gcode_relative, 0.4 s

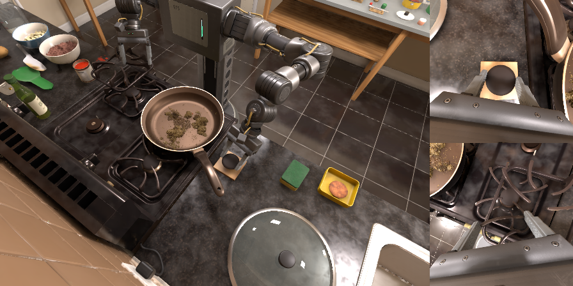R 456 -34 112, 39 25 -89, 53 -85 -1, 95. L 605 515 35, 53 -13 -84, -23 -97 0, 61. Camera 963 651 743, -46 -26 -85, -53 84 3

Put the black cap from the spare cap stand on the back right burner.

T1 G91 G1 X0.0 Y0.0 Z0.0 A0.0 B0.0 C0.0 S80.0
T2 G91 G1 X0.9 Y-1.7 Z25.6 A0.0 B0.0 C0.0 S46.7
